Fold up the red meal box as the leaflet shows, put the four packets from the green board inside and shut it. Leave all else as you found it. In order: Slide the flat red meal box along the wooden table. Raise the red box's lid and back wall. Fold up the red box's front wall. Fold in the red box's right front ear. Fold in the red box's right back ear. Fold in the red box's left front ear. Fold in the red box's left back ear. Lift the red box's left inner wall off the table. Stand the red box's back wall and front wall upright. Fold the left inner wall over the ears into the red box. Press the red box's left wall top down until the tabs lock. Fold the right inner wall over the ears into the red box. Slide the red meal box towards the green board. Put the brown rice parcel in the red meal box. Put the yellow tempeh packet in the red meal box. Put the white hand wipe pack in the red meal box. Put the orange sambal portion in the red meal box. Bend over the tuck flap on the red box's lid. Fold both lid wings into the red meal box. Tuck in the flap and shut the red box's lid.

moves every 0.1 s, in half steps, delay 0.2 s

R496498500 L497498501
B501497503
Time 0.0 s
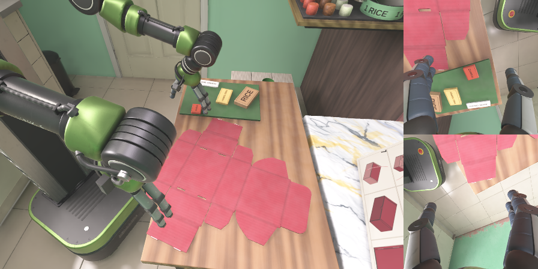C549 R464614306500600500586500449126t500425646i512574647m488574647e401530322 L487641414500600500414500551126t500575645i512426647m488426647e424553427

L498498499 B505489512
B511478524
B517467535
B522457544
B526450552
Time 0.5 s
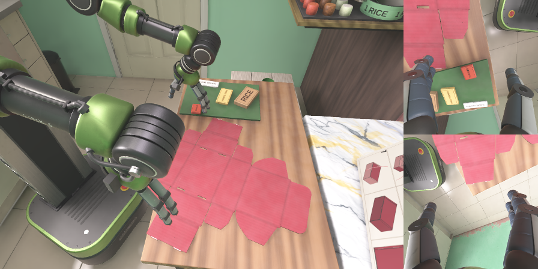C549 R468614307500600499588500453126t500425646i512574647m488574647e403529319 L485641415500600499412500547126t500575645i512426647m488426647e423553425

B529445558
B531442562
B531441563
B530444561
B528448557
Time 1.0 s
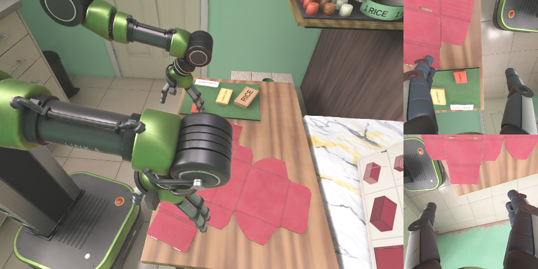C549 R484614300500600500596500472126t500425646i512574647m488574647e418529301 L480641410500600500404500528126t500575645i512426647m488426647e417553410

B525453551
B520460543
B515469533
B510480521
B504491509
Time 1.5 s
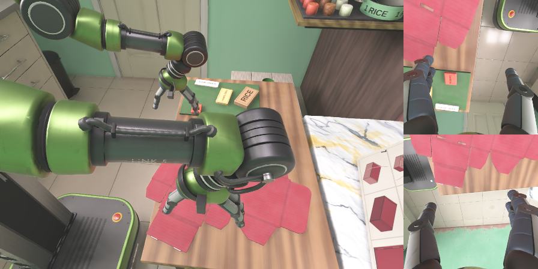C549 R500615299500600500600500490126t500425646i512574647m488574647e436529288 L475641406500600500400500510126t500575645i512426647m488426647e413553393

hold
hold
hold
hold
hold
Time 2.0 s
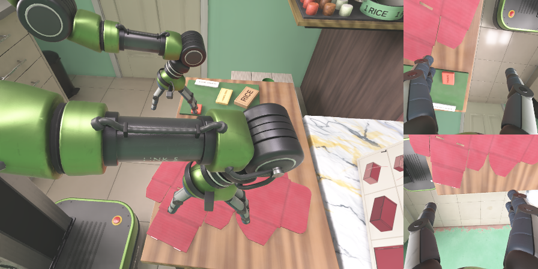C549 R502614300500600500600500493126t500425646i512574647m488574647e439530285 L474641407500600500400500507126t500575645i512426647m488426647e412553390

R504506500505492491500t500503500i500497500m500497500 L515494488494508495500t500497500i500504500m500504500
R510512507506482480500t500512500i500489500m500489500 L530492482486518488500t500488500i500512500m500512500
R515518514508468471500i500488500m500488500 L549486474476528481500t500488500i500512500m500512500
R519520519510460463500t500511499i500489499m500489499 L563482469470536476500t500489500i500511500m500511500
R519518521509454460500t500510499i500490499m500490499 L571478467467542472500t500489500i500511500m500511500
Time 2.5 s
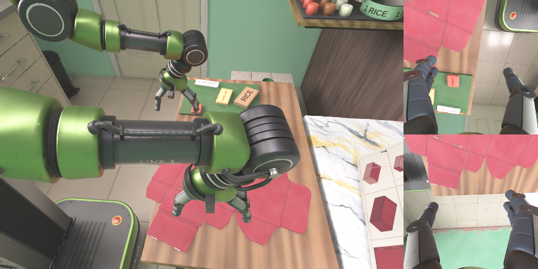C549 R504616301506600502600494499118t500432646i512567647m488567647e437531285 L478640404503600495401504513117t500568646i512434647m488434647e413553390

R515512519508452457500t500511500i500489500m500489500 L573476463468546470500t500489500i500511500m500511500
R511502517506450458500t500512500i500488500m500488500 L571470462471548469500t500489500i500511500m500511500
R505496516503448459500t500513500i500487500m500487500 L568466463472548468500t500489500i500511500m500511500
R496488516500446460500t500512500i500489500m500489500 L565462466473548468500t500489500i500511500m500511500
R490482515498446461500t500509500i500493500m500493500 L563460469476550468500t500489500i500511500m500511500
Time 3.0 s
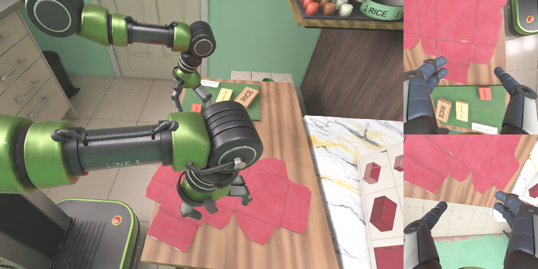C549 R508619305531594514589466530084t500449646i512550647m488550647e425542285 L493636397517594470412528538085t500552646i512450647m488450647e417551391

R485474512495446461500t500502500i500497500m500497500 L559458472481550468500t500489500i500512500m500512500
R481468511492446462500t500509499i500493499m500493499 L556458475483550467500t500497500i500502500m500502500
R474462507490446463500t500501500i500499500m500499500 L555456476485550468500t500486497i500511498m500511498
R468458506487446464500t500499500 L552456477486552466500t500498500i500501500m500501500
R462452503484448465500 L550454481488552467500t500486497i500511498m500511498
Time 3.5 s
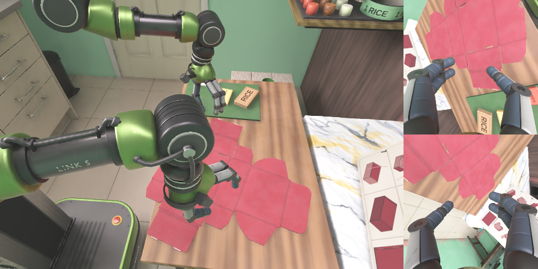C549 R507614309547584528559447561061t500461645i512539646m488539646e408552283 L506627390522583448440553559059t500539646i512463647m488463647e421549392

R459450501483450467500t500498500 L547452483491552466500t500502501i500500501m500500501
R461450498483456471500 L545452487493552465500
R466458496483462476500 L546454490496552464500i500497501m500497501
R477470497489476483500 L544454493500552464500
L542456497503552463500
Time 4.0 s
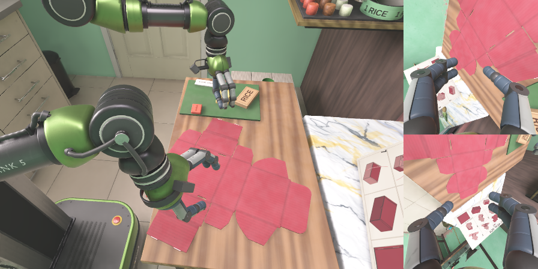C549 R499604309554576537520446581065t500458645i512540647m488540647e391557279 L516618386519573434480568570048t500533645i512468647m488468647e426546393

L542456501506552462500
L543458504508550462500
L544456507510550463500
L543458508512548463500
L537462510513542466500
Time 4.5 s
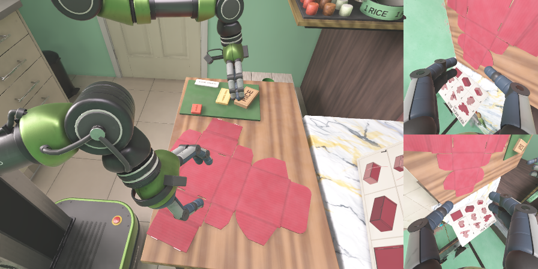C549 R498602309555574539511448585065t500459645i512540647m488540647e386558278 L526609386512571431525566571050t500534646i512467647m488467647e431543395

L531470509512534472500
L517480506509520482500
L508488502505510491500
hold
hold
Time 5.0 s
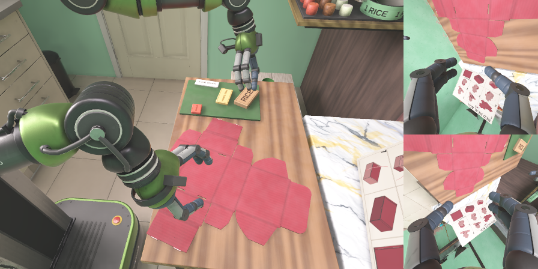C549 R498602309555574539511448585065t500459645i512540647m488540647e386558278 L533603388508574434554552566050t500534646i512467647m488467647e434541396

L496498498
hold
hold
hold
R496498498 L494496499
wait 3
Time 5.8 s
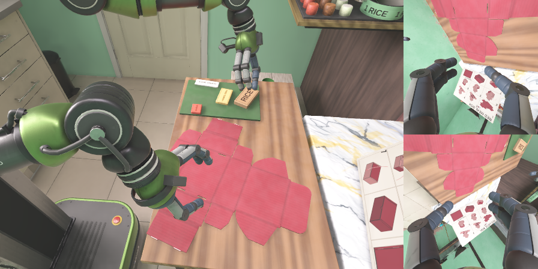C549 R497602309555574539511448585065t500459645i512540647m488540647e386558278 L533603388509574434555552566050t500534646i512467647m488467647e434541396

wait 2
R498504499 L498504499
R498514499e504516502 L498514499e504512500
R496530498e504530502 L496528498e504528500
R496544498e504546502 L496542498e504544500
R498556499e502552501 L498554499e504548500
